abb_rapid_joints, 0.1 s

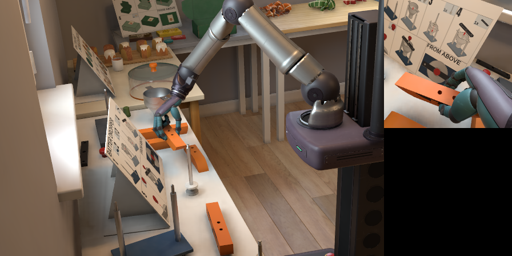R joints 38 48 -11 89 64 59 -91, 508 -245 861, -6 38 -92, 98 17 0, 30, tips 14 24 124, 24 68 126, 7 69 125, -10 43 56, -22 42 51. Torso joints 648. Base. Camera 650 1450 1668, -12 -90 -42, -98 16 -8
MoveAbsJ [37.8,48.1,-11.2,88.7,64.5,58.8,-90.5], vmax, fine, tool0;
g_MoveTo 29.8;
Set_thumb [14.5,23.8,124.1];
Set_index [23.8,68.4,125.6];
Set_middle [7.0,69.0,124.9];
Set_ring [-9.8,42.5,56.3];
Set_little [-22.0,41.8,51.0];
Set_torso [647.9];
Set_base [0.0,0.0,0.0];

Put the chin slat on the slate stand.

MoveAbsJ [36.6,44.0,-12.2,88.2,62.0,61.2,-85.7], vmax, fine, tool0;
g_MoveTo 14.9;
Set_thumb [18.5,56.6,112.4];
Set_index [21.7,50.2,120.5];
Set_middle [6.1,54.0,119.0];
Set_ring [-9.9,43.0,55.8];
Set_little [-21.6,41.7,50.9];
